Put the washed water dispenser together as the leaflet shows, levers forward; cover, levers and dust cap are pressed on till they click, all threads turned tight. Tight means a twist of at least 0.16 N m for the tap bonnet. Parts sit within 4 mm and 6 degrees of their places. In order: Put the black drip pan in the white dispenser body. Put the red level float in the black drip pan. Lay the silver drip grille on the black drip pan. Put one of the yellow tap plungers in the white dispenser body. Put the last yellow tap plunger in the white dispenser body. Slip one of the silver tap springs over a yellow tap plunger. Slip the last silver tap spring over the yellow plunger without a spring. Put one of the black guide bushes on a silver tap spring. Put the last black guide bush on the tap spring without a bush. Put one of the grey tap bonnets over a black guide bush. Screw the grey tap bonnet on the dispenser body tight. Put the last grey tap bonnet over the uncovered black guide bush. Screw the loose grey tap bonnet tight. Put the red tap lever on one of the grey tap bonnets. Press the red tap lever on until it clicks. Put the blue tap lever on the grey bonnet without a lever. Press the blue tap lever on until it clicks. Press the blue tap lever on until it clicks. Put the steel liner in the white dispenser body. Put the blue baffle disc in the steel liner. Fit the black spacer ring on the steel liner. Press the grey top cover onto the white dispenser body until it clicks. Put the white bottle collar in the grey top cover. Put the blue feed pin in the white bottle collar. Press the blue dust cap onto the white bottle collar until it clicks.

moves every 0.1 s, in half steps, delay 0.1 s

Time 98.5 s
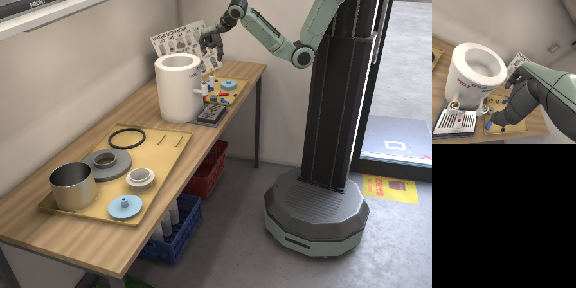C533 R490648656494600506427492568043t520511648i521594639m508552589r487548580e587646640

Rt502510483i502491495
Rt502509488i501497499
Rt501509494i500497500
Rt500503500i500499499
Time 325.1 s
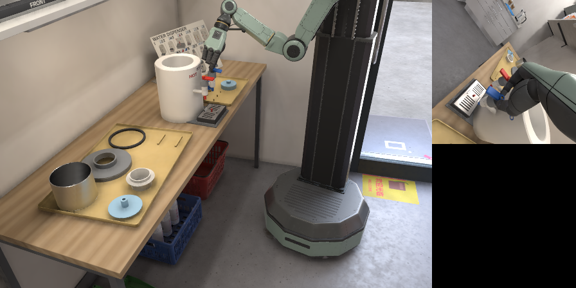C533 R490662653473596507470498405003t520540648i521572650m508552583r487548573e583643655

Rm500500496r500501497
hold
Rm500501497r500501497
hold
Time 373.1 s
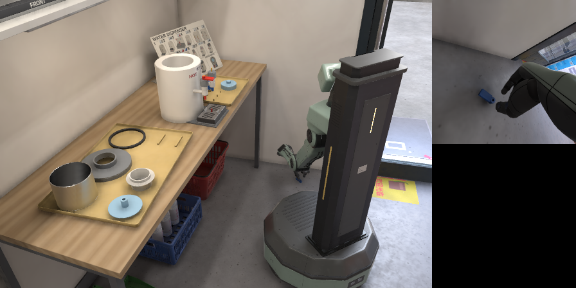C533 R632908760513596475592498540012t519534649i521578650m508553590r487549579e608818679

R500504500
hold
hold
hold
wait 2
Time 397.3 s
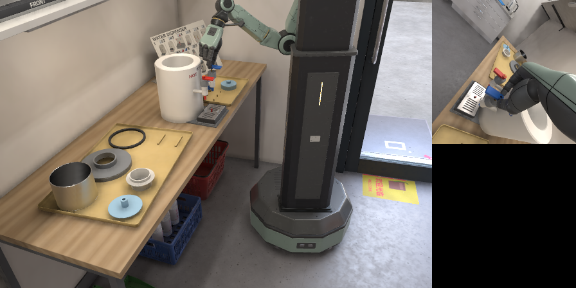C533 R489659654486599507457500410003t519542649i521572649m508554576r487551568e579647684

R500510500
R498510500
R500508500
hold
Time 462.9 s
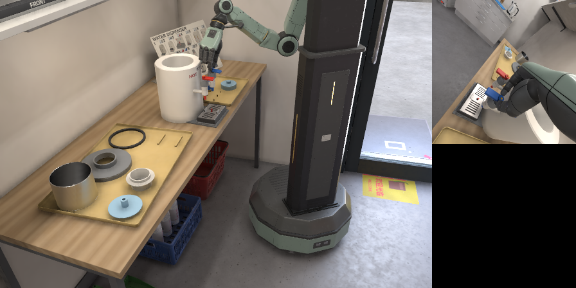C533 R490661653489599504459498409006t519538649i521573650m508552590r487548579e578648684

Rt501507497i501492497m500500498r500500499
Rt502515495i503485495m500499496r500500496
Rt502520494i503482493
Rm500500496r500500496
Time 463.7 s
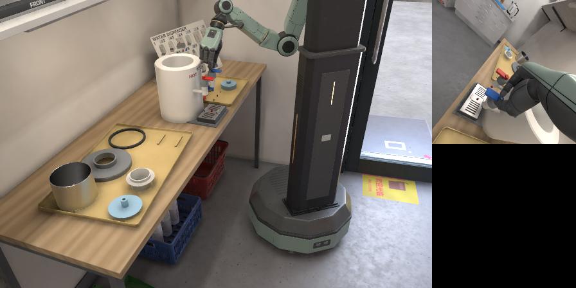C533 R490661653489599504459499409002t519540648i522570650m508552583r487548573e578648684

hold
Rm500501497r500501497
hold
hold
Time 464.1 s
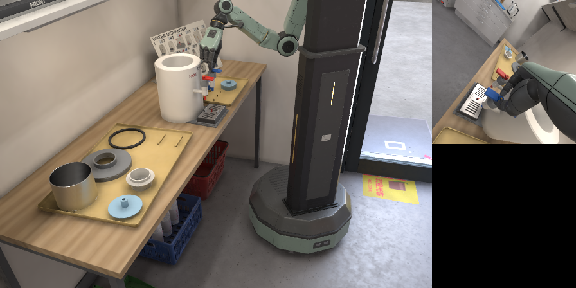C533 R490661653489599504459499409002t519540648i522570650m508552579r487549570e578648684

Rt504519494m500501498r500502499
hold
hold
hold
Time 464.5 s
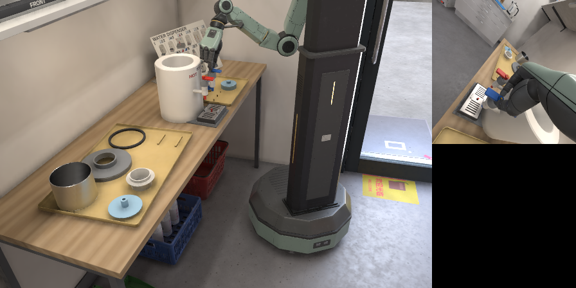C533 R490661653489599504459499409003t519540648i522570650m508554576r487552567e578648684

R500506500
R500508500
R500510500
R500512500
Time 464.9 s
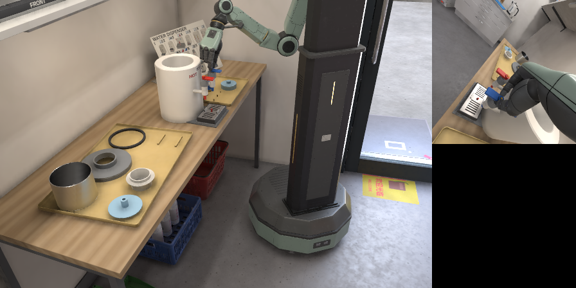C533 R490661653488599504459498409003t519540648i522570650m508554575r487552567e578648684

hold
R502510500
hold
hold
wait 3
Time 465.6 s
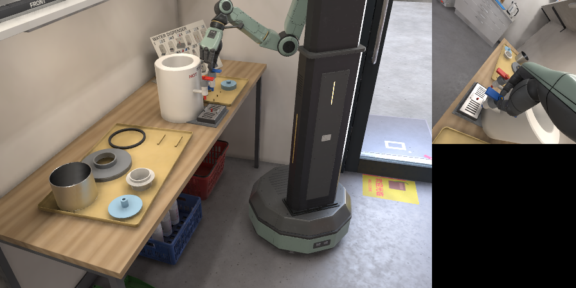C533 R490661653488599503459498409003t519540648i522571650m508554575r487552567e578648684

R500512500
R500514500
R502516500
hold
hold
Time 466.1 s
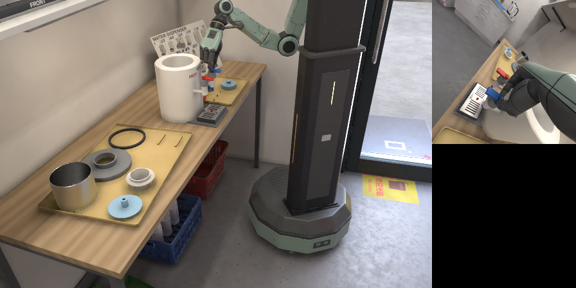C533 R490662653488599503459498409003t519540648i522571650m508554575r487552567e578648684

hold
Rt506519494i503481493
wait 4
R500510500t502510497i501490497
R500506500t500499500i500499500
R502504500i500501500
R502502500
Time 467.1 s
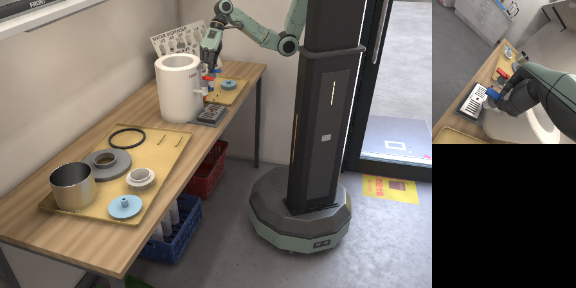C533 R490662653488599504459498409004t519540648i521571650m508554575r487552567e578648684

Rt501500500
R500500502t501499500i500501500
Rt500495500i499505500m500500501r500500501
Rt500494500i499506499m500500502r500498505
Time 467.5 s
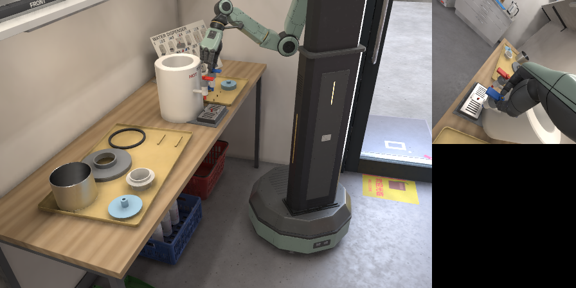C533 R490662654489599503459498409007t519538648i521574650m508554575r487552567e578648684

Rt500497500m500499508r500499506
Ri500502500m500499506r500499506
Rm499499508r500499506
Ri500499500m499500506r500498505
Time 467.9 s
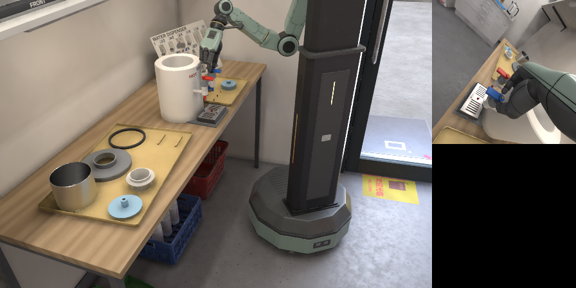C533 R490662654489599504459498409014t519533648i520580650m508553582r487551574e578648684

R500500498i500499500m500500506r500499504
Rm500500503r500499502
hold
Rm500500501
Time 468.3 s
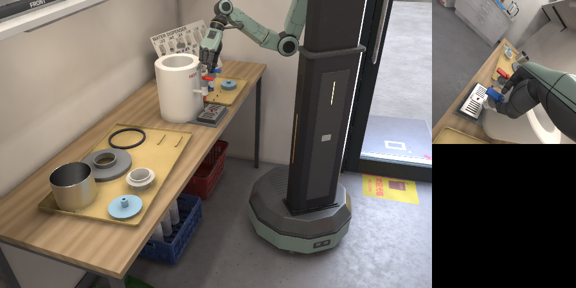C533 R490662653489599504459498409013t519534648i521579650m508552589r487548580e578648684

R502498500
R502488500
R500476500
R498470500
R500474500
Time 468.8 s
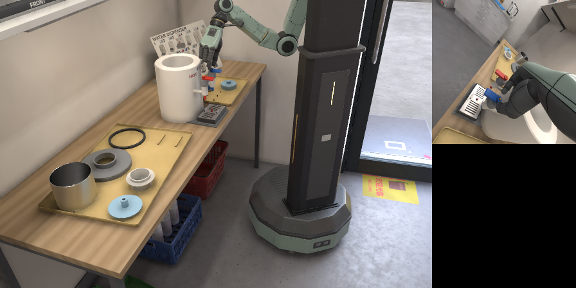C533 R490658653488599503459498409013t519534648i521579650m508552590r487548580e577648684

R500484500
hold
hold
hold
R505486520498510498500t500495500i499504500
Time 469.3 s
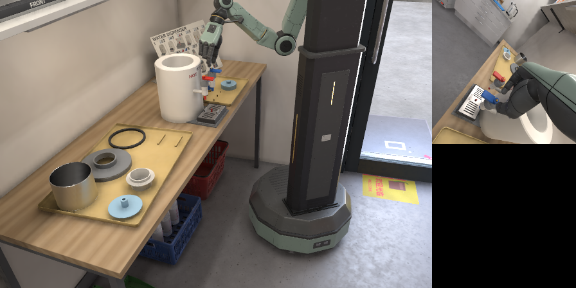C533 R490656653489599503459498409013t519534648i521579650m508552590r487548580e575647684

R507472542498524496500t500492500i499507500
R506458562496540492500t500490500i499510500
R500452574494554490500t500489500i499511500
R482458581492562490500t501489500i500511500
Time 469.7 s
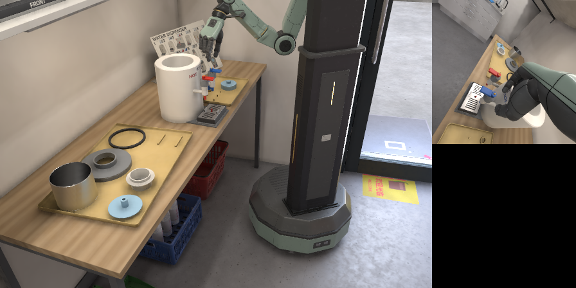C533 R491650662492600503443498418024t519526648i520586650m508552590r487548580e575647686

R464468579490568488500t501489500i500510500
R452478575488570490500t500489500i500510500
R448486573488572492500t500489500i500510500
R448490573488572494500i500507500
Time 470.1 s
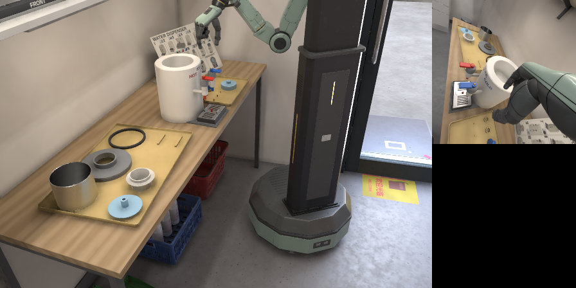C533 R485642679500600496410498456045t520512648i519600650m508552590r487548580e571646690

R448492573486572498500
R446490577486574500500
R444488580486572502500
R446486577488564504500
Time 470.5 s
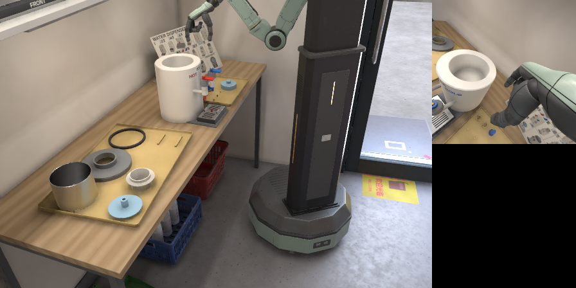C533 R473640695498599484401500511056t520505648i519607650m508552590r487548580e566644693

R452486571492554504500
R464486557496538504500
R475488539498524504500
R487494520
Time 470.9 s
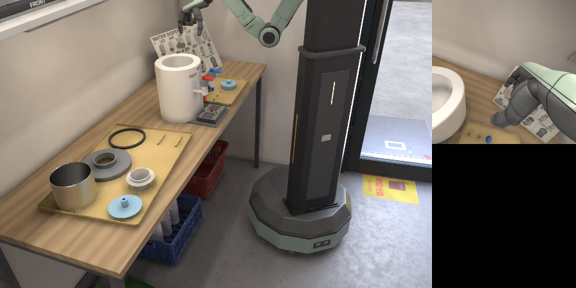C533 R464637709489597479412500547056t520505648i519607650m508552590r487548580e559641696

R496498506500504502500
hold
hold
R500500500
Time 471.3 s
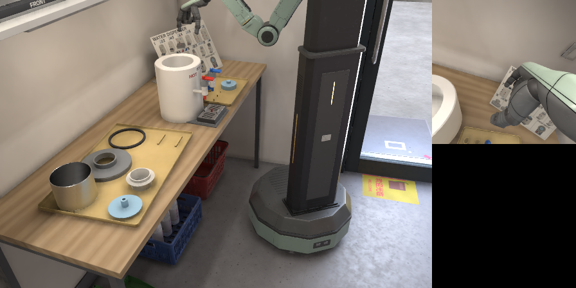C533 R461636713486597478416500554056t520505648i519607650m508552590r487548580e558640697

B497500497
B491500491
B484500484
B478500477
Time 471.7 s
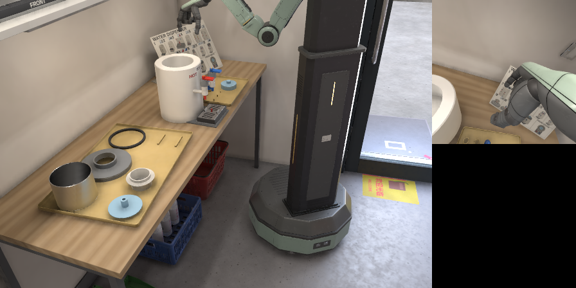C533 R462636713486597479416500555056t520505648i519607650m508552590r487548580e559640696

R504498496 B473501470
R502498500 B467501464
B461501460
B457502455
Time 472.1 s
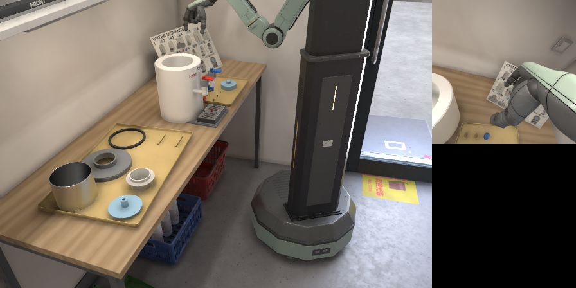C533 R468636714484597480421499561056t520505648i519607650m508552590r487548580e565640689

B452502449
B448503446
B445503442
R500500500 B442503440
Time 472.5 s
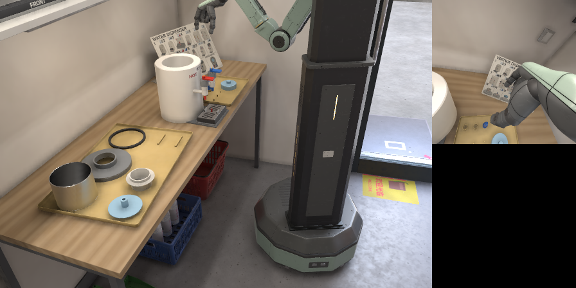C533 R483636715481597483432499573056t520505648i519607650m508552590r487548580e573640675

B440504438
B438504435
B437504436
R500500500 B436504435
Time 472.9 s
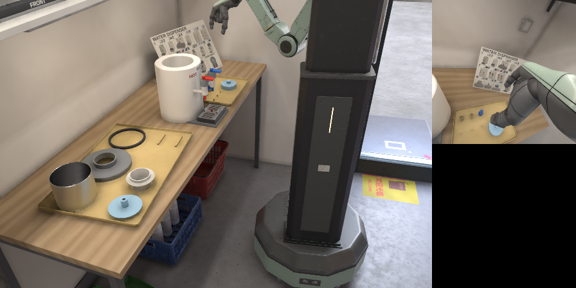C533 R499636713478597487448499585056t520505648i519607650m508552590r487548580e580640655

B437504435
B438504436
B440504437
B442504440
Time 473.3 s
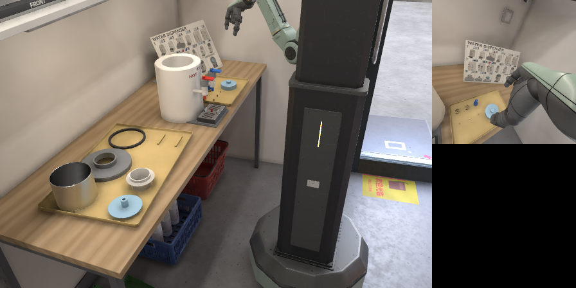C533 R516636706476597492466499594056t520505648i519607650m508552590r487548580e583640634

B445503444
B448503447
R498502500 B452503450
B457502456
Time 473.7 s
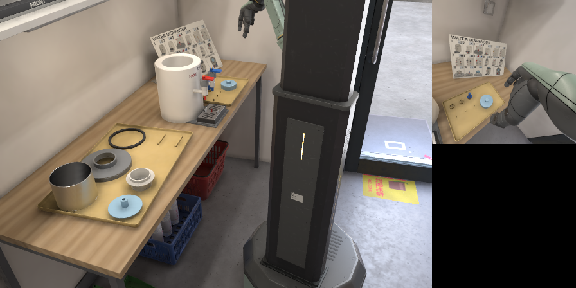C533 R529636698474597497484499599056t520505648i519607650m508552590r487548580e582640615

R500500502 B462502462
B467502465
R500500502 B472502472
B478501479
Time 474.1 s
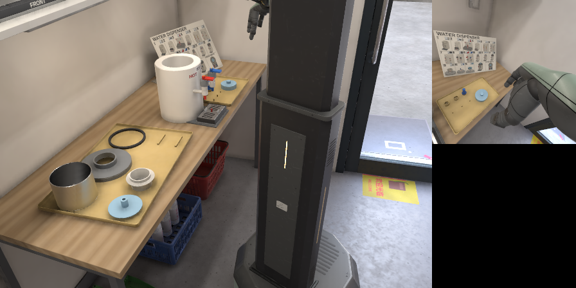C533 R537636691474597500497499600056t520505648i519607650m508552590r487548580e579640601

B485501486
R498502502 B491501491
hold
B500501500
